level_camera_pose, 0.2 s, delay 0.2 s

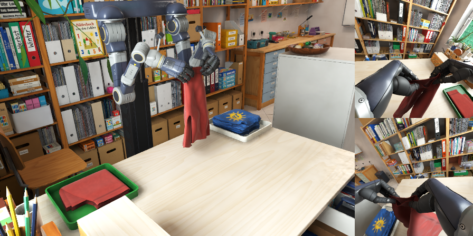R 45 282 1199, 62 57 54, 66 0 -75, 0, tips 14 40 125, 20 52 126, 6 52 128, -13 48 122, -28 49 110. L 101 284 1248, -56 67 -49, -66 0 75, 0, tips 15 -38 125, 22 -52 126, 2 -47 126, -13 -47 122, -27 -49 110. Base. Camera 717, -2 38 92, 100 5 0
R511571550562557554566500425000t500500500i500500500m500500500r500500500l500500500 L525571562444567451434500575000t500500500i500500500m500500500r500500500l500500500 B500500500

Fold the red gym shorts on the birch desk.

R511570550t505534483i500480491m499486492 Lt504466483i497521491m503510495
